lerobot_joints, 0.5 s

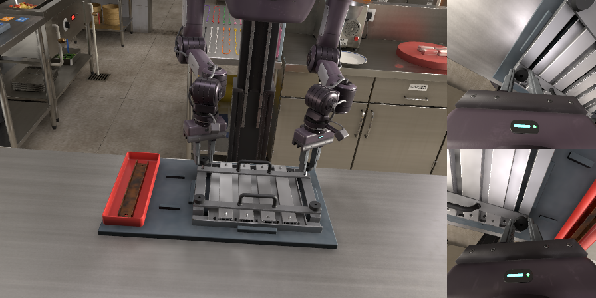R joints -3 3 -17 98 30 -95 -36, 423 -165 83, 0 0 -100, 39 -92 0, 29. L joints 0 -5 -1 94 -54 -96 87, 421 136 83, 0 0 -100, 53 -85 0, 28. Torso joints 905. Base. Camera 1433 -131 739, -85 2 -52, -2 100 7
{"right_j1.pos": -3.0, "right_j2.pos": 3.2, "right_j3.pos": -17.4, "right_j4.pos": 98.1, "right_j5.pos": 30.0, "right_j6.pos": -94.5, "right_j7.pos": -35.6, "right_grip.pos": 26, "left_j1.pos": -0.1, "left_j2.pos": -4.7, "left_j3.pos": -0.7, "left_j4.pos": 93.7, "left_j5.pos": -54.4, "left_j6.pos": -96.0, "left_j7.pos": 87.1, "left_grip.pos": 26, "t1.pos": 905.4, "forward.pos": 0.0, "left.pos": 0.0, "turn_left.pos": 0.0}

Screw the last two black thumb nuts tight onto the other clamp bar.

{"right_j1.pos": -3.3, "right_j2.pos": 2.5, "right_j3.pos": -16.7, "right_j4.pos": 96.9, "right_j5.pos": 29.7, "right_j6.pos": -93.2, "right_j7.pos": -36.1, "right_grip.pos": 0, "left_j1.pos": 0.0, "left_j2.pos": -3.1, "left_j3.pos": -2.3, "left_j4.pos": 92.4, "left_j5.pos": -53.7, "left_j6.pos": -94.1, "left_j7.pos": 88.1, "left_grip.pos": 0, "t1.pos": 905.4, "forward.pos": -0.1, "left.pos": -0.1, "turn_left.pos": 0.0}
